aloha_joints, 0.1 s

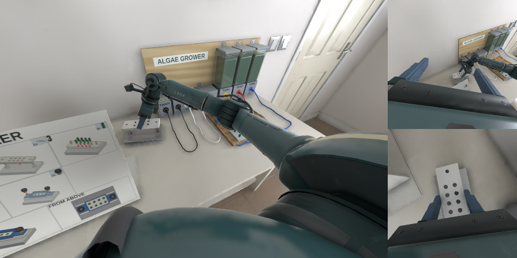R joints 71 15 -62 61 -101 75 -33, 614 -19 945, 15 48 -87, 95 -31 0, 55. L joints 98 54 -35 122 -97 86 23, 413 173 1360, 82 -46 -35, -56 -79 -26, 110. Torso joints 395. Base. Head -26 43. Camera 103 -36 1327, 65 -32 -69, -44 -90 0
[1.713, 0.947, -0.609, 2.137, -1.699, 1.500, 0.404, 1.00, 1.245, 0.259, -1.081, 1.066, -1.762, 1.310, -0.581, 0.50, 0.395, 0.000, 0.000, 0.000, -0.457, 0.759]

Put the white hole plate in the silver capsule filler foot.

[1.713, 0.947, -0.609, 2.137, -1.699, 1.500, 0.404, 1.00, 1.242, 0.254, -1.083, 1.061, -1.765, 1.303, -0.582, 0.41, 0.395, 0.000, 0.000, 0.000, -0.458, 0.759]
